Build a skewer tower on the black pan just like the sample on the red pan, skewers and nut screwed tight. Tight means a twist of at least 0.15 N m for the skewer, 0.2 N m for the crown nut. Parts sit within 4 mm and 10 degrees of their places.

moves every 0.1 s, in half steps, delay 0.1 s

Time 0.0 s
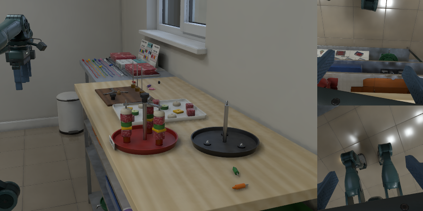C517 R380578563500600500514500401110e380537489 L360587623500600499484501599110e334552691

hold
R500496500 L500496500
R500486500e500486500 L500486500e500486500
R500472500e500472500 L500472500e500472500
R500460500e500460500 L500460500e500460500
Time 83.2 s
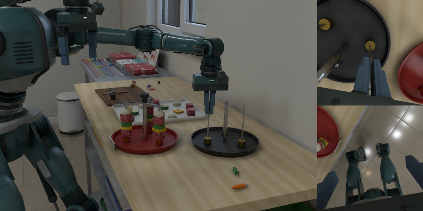C517 R448543494501600500456500410110e406502434 L545594533501600499400501505004e491540587

L500500500500522500500
hold
hold
hold
L500504500498496499530
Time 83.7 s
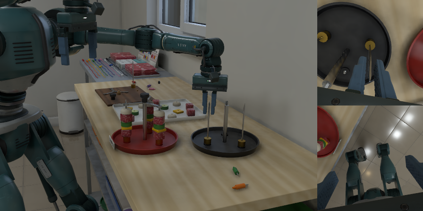C517 R448543494501600500456500410110e406502434 L545594533501600499403501522014e491539586

L499506502494488500500
L498512506487478501500
L497518507480468501500
L496524509475456499500
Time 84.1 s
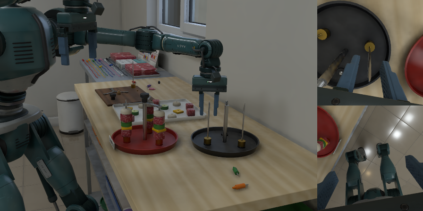C517 R448543494501600500456500410110e406502434 L545596534501600492401502511038e491541590

L496530509469450497500
L495532507467446496500
L495534502468446494500
L496536499467448491500
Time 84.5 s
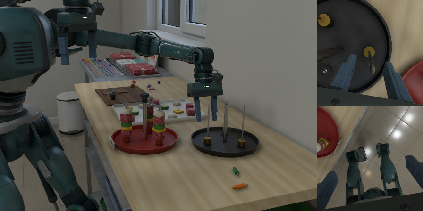C517 R448543494501600500456500410110e406502434 L544602536510596472404502473044e489547606

L498538495466452487500
L502540490467460485500
L505540487468472483500
L509540487470484482500
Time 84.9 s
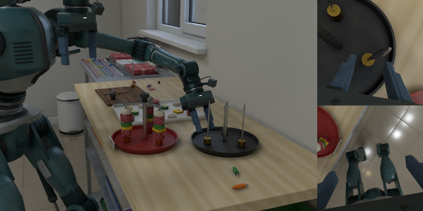C517 R448543494501600500456500410110e406502434 L544610534530585457418500443044e485554618

L510538485473492481500
L509528487480496486500
L507520492487500491500
L503510497494500493500
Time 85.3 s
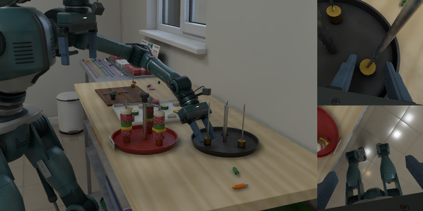C517 R448543494501600500456500410110e406502434 L546617531542572445421499438044e481561622

L500504500497500497500
hold
L500500500
L500500500502500501490
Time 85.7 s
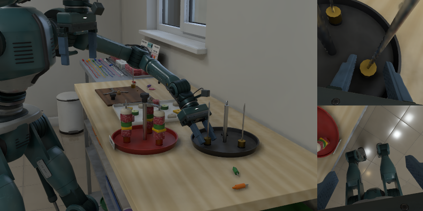C517 R448543494501600500456500410110e406502434 L546618531544570443421500439044e480562622

L501498503
L502498505500500500500
L502498505
hold
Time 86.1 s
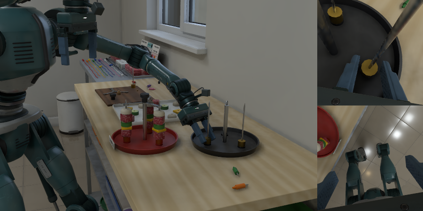C517 R448543494501600500456500410110e406502434 L547618532544570444421500439034e480562622

hold
L501500498500500500466
hold
L500500500
hold
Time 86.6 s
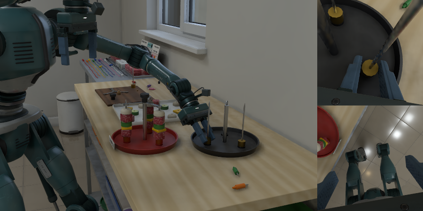C517 R448543494501600500456500410110e406502434 L547618532544570444421500439025e480562622

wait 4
L499500502
hold
hold
L499500502500508500500
L499500502500516500500
L497500503500524500500
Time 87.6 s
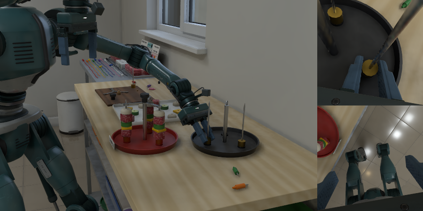C517 R448543494501600500456500410110e406502434 L547618532542570443420500440024e480562623

L497500503500530500500
L497500503502532501500
L499500502502534501500
L499500502500534500500
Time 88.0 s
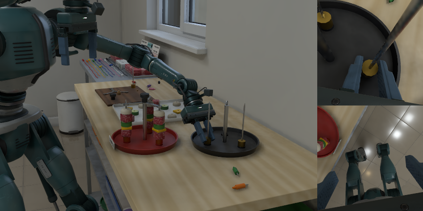C517 R449543494501600500456500410110e406502434 L546618531530570435410500457024e481561622

L499500504500534500500
L499500504500536500500
L499500504501536498500
L499500502501528498500
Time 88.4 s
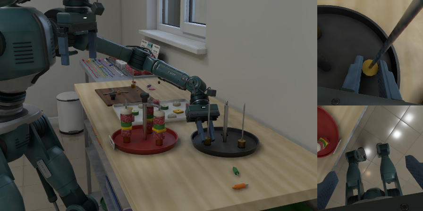C517 R448543494501600500456500410110e406502434 L546618531513570430402499481024e482564617

L501500503501520498500
L502500501500512500500
L502500501
hold
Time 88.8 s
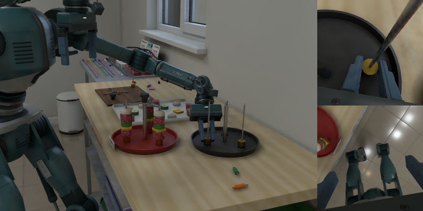C517 R448543494501600500456500410110e406502434 L545618532502570429400500496024e483564612

hold
L502500501501500498510
hold
L500500500500500500500
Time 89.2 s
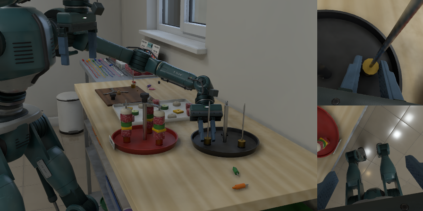C517 R448543494501600500456500410110e406502434 L546618532503570429400500497032e483564612

hold
L501498498500498500500
L501500498500492500500
L502500501500482500500
L501500503500472500500
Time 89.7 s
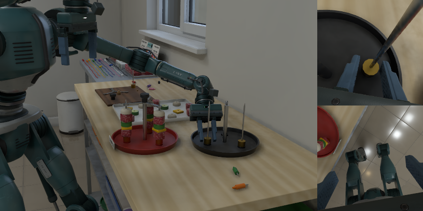C517 R448543494501600500456500410110e406502434 L546618532504570429400500494034e483564613

L502500501500466500500
L500502500500466500500
L502502501500466500500
L502500501500464500500
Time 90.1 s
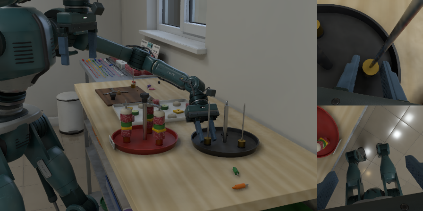C517 R448543494501600500456500410110e406502434 L546618532520570432404500472034e481563619

L502498501500464500500
L502498501499464502500
L501500503499470502500
L500500500500478500500
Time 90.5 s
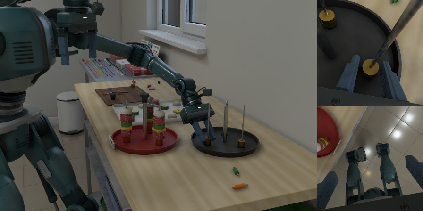C517 R448543494501600500456500410110e406502434 L547618532537570439415500448034e481560623

L500500500500486500500
hold
hold
hold
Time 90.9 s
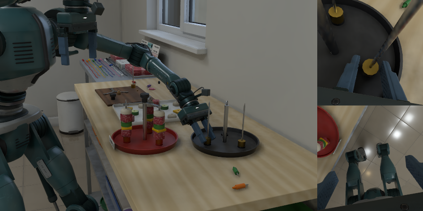C517 R448543494501600500456500410110e406502434 L547618532544570444421500439034e481560623

hold
L501502498
L501502498500500500466
L501502498
hold
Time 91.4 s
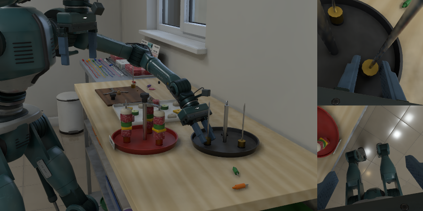C517 R448543494501600500456500410110e406502434 L547618532544570444421500439028e481560622

hold
hold
hold
L500502500500506500500
L498502499500514500500
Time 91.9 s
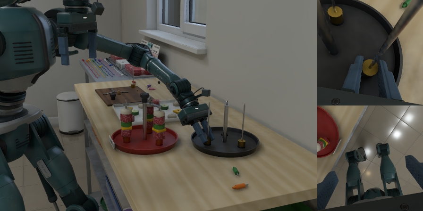C517 R448543494501600500456500410110e406502434 L547618532543570443420500440024e481560622

L498502499500526500500
L498502499500532500500
L498502499502534501500
L498502499503536499500
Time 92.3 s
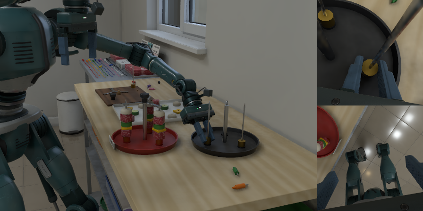C517 R448543494501600500456500410110e406502434 L546618532532570436411499454024e481560622

L500502500501536498500
L500502500500536500500
L500502500500536500500
L500500500501534498500
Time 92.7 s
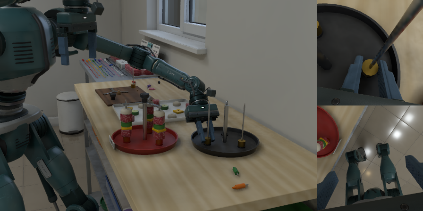C517 R448543494501600500456500410110e406502434 L546618531515570431402499478024e482562618

L500500500501528498500
L499500502500520500500
L501500503500512500500
hold
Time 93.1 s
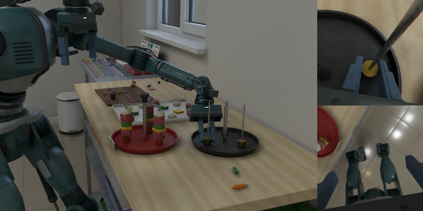C517 R448543494501600500456500410110e406502434 L546618531503570429400500496024e483563612

hold
L503500503501500498514
hold
hold
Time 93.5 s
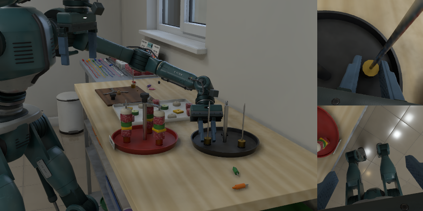C517 R448543494501600500456500410110e406502434 L546618531503570429400500497033e483564611

hold
L499498502
L499486508
L499470519
L499442530
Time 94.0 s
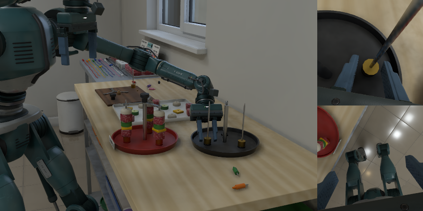C517 R448543494501600500456500410110e406502434 L546617532502570429400500497038e483563613

L498418538
L499400532
L499394519
L500392511e505452519
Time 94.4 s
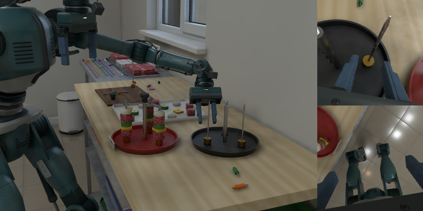C517 R448543494501600500456500410110e406502434 L545601539503570429400501497038e483556622

L498398516501498503500e502448522
L486420546505484504500e481458555
L473450582509470505486e458466587
L463474608510460508500
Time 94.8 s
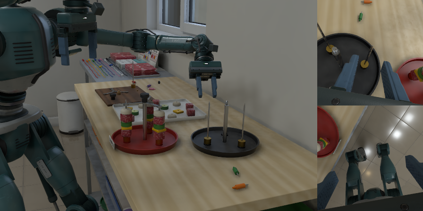C517 R449543494500600500456501410110e406502434 L544580544505571430400499492038e482546629

L456490620511456511500
L452500625513454511500
L452500625513452509500
L451500627513452509500
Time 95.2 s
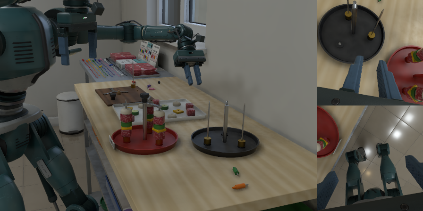C517 R448543494500600500456500410110e406502434 L535576569522578441408495461024e466539651

L451500627513452511500
L451498627513452511500
L451498627513452511500
L450498629515454512500e408476533
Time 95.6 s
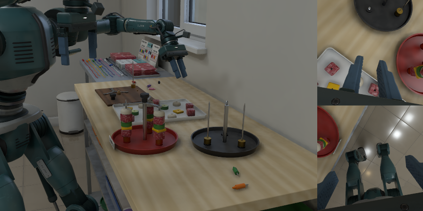C517 R448543494500600500456500410110e406502434 L525576596534584458429495430024e446531665

L448498628515454512500
L448498628513452511500
L446500629510452513500
L447498627506452513500
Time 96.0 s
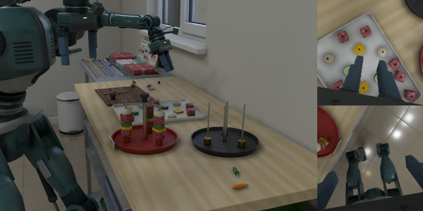C517 R448543494500600500456500410110e406502434 L513576624538590480458497409024e426525670

L445498625501452515500
L445496625498452516500e437484497
L444496624496452516500e446488494
L444498622496452516500e457488494
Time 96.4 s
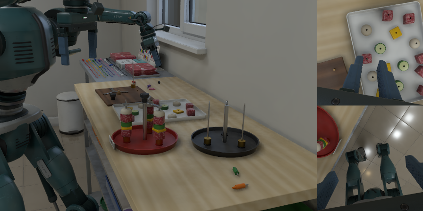C517 R448543494501600500456500410110e406502434 L502575651533594494493496400024e410520670

L444498622498452516500e468486494
L444496622498452516500e479486494
L442498623495452518500e489488496
L442498621496452516500e499490497
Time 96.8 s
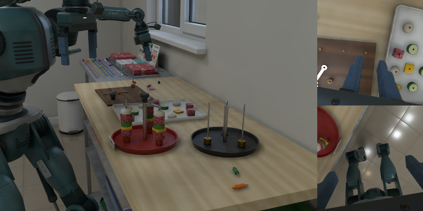C517 R448543494501600500456500410110e406502434 L490575678523597501529494405024e402518669

L443500620496452516500e511492500
L444502618498452516500e523496502
L448506613496454516500
L452514602497458514500
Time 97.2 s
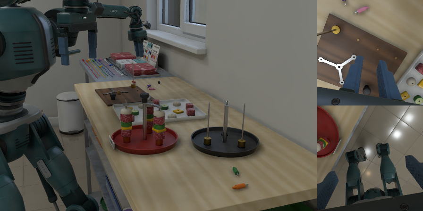C517 R448543494501600500456500410110e406502434 L477574704510599502561496421024e404516669

L461522586498462512500
L473524558496472509500
L484524535498482506500
L494516515
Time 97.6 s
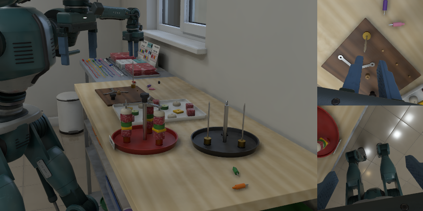C517 R448543494501600500456500410110e406502434 L468578722501600500581499441024e413519670

L498506506502498501500
L502500501
hold
hold
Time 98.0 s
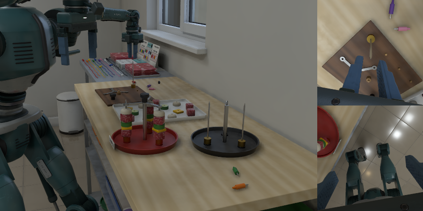C517 R448543494501600500456500410110e406502434 L467580724500600500583500444024e415520670

hold
hold
L501500498
hold
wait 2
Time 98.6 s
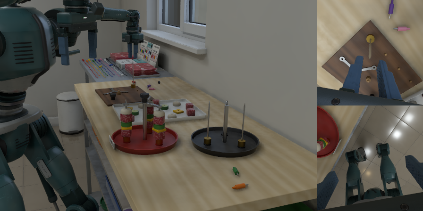C517 R448543494501600500456500410110e406502434 L468580724500600500583500444024e415520670

L501516503498500499500
L501532503
L501546503
L500552500
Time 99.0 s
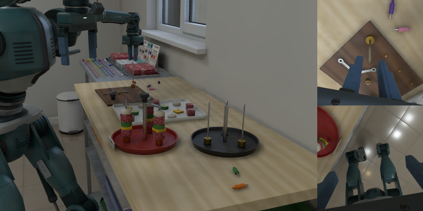C517 R448543494501600500456500410110e406502434 L468585724500600499583499444024e415521671

L500550500
L501540498
L500522500
hold
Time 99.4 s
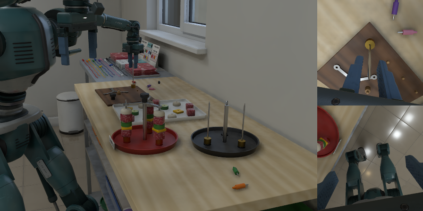C517 R448543494501600500456500410110e406502434 L468595724500600499583499444024e416524671

hold
L500498500500500500476
hold
hold
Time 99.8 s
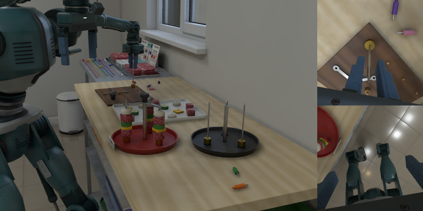C517 R448543494501600500456500410110e406502434 L468595724500600499583499444015e417525671

hold
hold
hold
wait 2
L500490500
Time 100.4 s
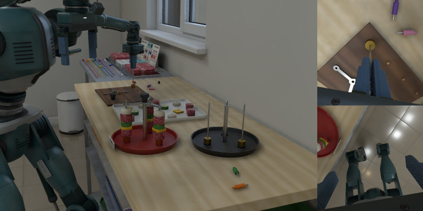C517 R448543494501600500456500410110e406502434 L468595724500600499583499444004e417525671

L500478500e496498500
L500462500e494494500
L500452500
L499456502
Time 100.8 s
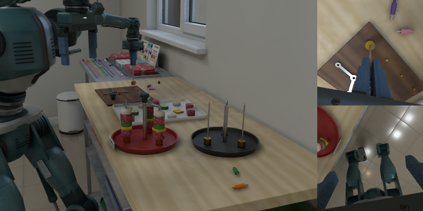C517 R448543494501600500456500410110e406502434 L468589724500600499583499444004e416524671

L500470500
L500486500
hold
hold
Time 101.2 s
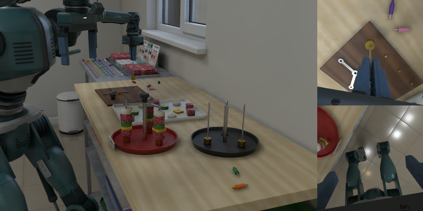C517 R448543494501600500456500410110e406502434 L468583724500600499583499444004e415521671

hold
B501498501
B504494504
B509489509
B514483515
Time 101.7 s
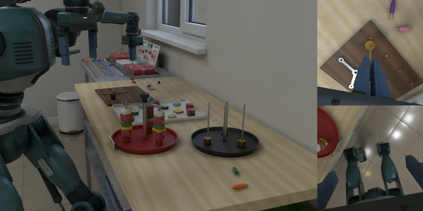C517 R449543493501600500457500410110e407502433 L467584723500600499584499445004e415521670

B519477519
B522473522
B525470525
B527467528
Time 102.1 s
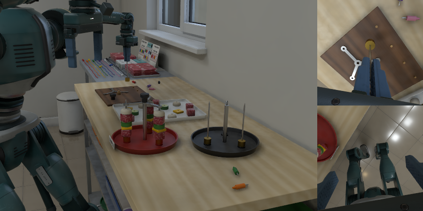C517 R456543485501600500462500407110e416502423 L459583715501600499587499450004e411521660

B529465530
B529465530
B529465529
B527467528
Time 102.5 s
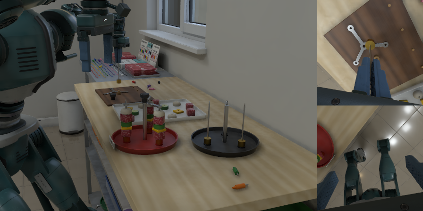C517 R466543473501600500471500404110e432502409 L449583703501600499591499458004e406521644

B525469526
B522473523
B519477520
B515482516
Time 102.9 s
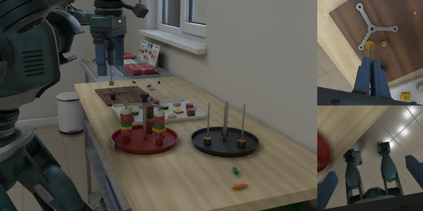C517 R475543463500600500478501402110e447502396 L442583692501600500594499465004e403521629

B510487511
B505493505
hold
hold
